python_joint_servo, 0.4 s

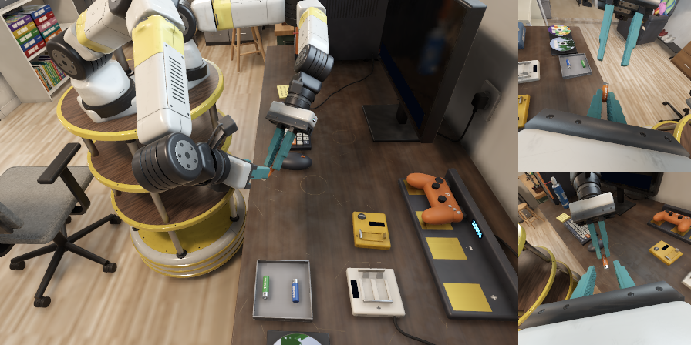R joints -22 64 -54 75 75 100 37, 664 -31 192, -20 73 -65, 97 26 0, 40. L joints 56 80 79 105 123 -41 -43, 644 40 149, 20 -74 -64, -97 -26 0, 12. Camera 1066 -326 648, -58 44 -68, 66 75 -7
right.servo_j([-0.383, 1.124, -0.942, 1.308, 1.317, 1.748, 0.640])
right.gripper.move(0.040)
left.servo_j([0.983, 1.394, 1.377, 1.829, 2.141, -0.720, -0.759])
left.gripper.move(0.012)

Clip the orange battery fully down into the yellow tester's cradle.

right.servo_j([-0.383, 1.125, -0.941, 1.310, 1.317, 1.745, 0.639])
right.gripper.move(0.024)
left.servo_j([0.980, 1.394, 1.377, 1.827, 2.141, -0.719, -0.757])
left.gripper.move(0.000)
